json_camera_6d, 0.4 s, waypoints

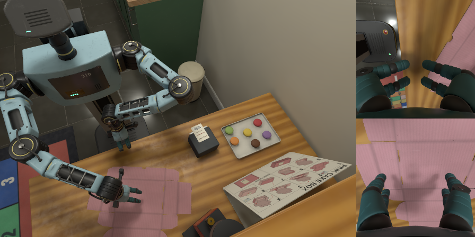R -235 337 864, -2 46 89, 100 5 0, 112, tips 19 -66 131, 19 66 131, -19 66 131, -19 -66 131. L -260 123 980, 6 63 78, 37 71 -60, 20, tips 19 18 109, 19 -18 109, -19 -18 109, -19 18 109. Base. Camera 1795, 2 -46 -89
{"right": {"position": [-0.235, 0.337, 0.864], "rotation": [0.044, -0.886, 0.462, 0.999, 0.049, -0.001], "gripper": 0.112, "thumb": [0.019, -0.066, 0.131], "index": [0.019, 0.066, 0.131], "middle": [-0.019, 0.066, 0.131], "ring": [-0.019, -0.066, 0.131]}, "left": {"position": [-0.260, 0.123, 0.980], "rotation": [0.928, -0.322, 0.186, 0.367, 0.711, -0.600], "gripper": 0.020, "thumb": [0.019, 0.018, 0.109], "index": [0.019, -0.018, 0.109], "middle": [-0.019, -0.018, 0.109], "ring": [-0.019, 0.018, 0.109]}, "base": [0.000, 0.000, 0.000]}

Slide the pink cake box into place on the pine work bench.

{"right": {"position": [-0.233, 0.334, 0.924], "rotation": [0.044, -0.886, 0.461, 0.999, 0.049, -0.001], "gripper": 0.112, "thumb": [0.019, -0.066, 0.131], "index": [0.019, 0.066, 0.131], "middle": [-0.019, 0.066, 0.131], "ring": [-0.019, -0.066, 0.131]}, "left": {"position": [-0.261, 0.123, 0.981], "rotation": [0.929, -0.321, 0.186, 0.366, 0.711, -0.601], "gripper": 0.020, "thumb": [0.019, 0.018, 0.109], "index": [0.019, -0.018, 0.109], "middle": [-0.019, -0.018, 0.109], "ring": [-0.019, 0.018, 0.109]}, "base": [0.001, 0.000, 0.000]}
